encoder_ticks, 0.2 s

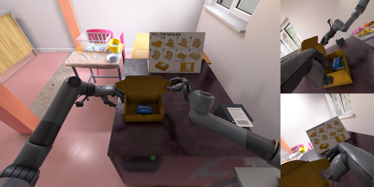R joints 21 60 -46 111 -6 -34 143, 637 -160 1019, 50 71 -50, 82 -58 0, 33, tips 16 22 123, 26 71 124, 6 71 124, -13 40 66. L joints 19 31 -9 102 86 -75 -44, 552 118 974, 0 -43 -90, -32 86 -40, 32, tips 17 -23 123, 26 -71 125, 6 -71 125, -13 -40 66. Torso joints 720. Base. Head 0 46. Camera 131 0 1476, 70 0 -72, 0 -100 0
2283,2733,1527,3312,1977,1661,3676,33,16,22,123,26,71,124,6,71,124,-13,40,66,2260,2398,1950,3210,3021,1190,1548,32,17,-23,123,26,-71,125,6,-71,125,-13,-40,66,720,0,0,2048,2048,2570

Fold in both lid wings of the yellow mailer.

2283,2733,1527,3312,1977,1660,3676,33,17,22,123,26,71,124,6,72,124,-13,41,66,2234,2397,1980,3222,3023,1214,1595,32,17,-23,123,26,-71,125,6,-70,125,-13,-40,66,720,0,0,2048,2048,2570
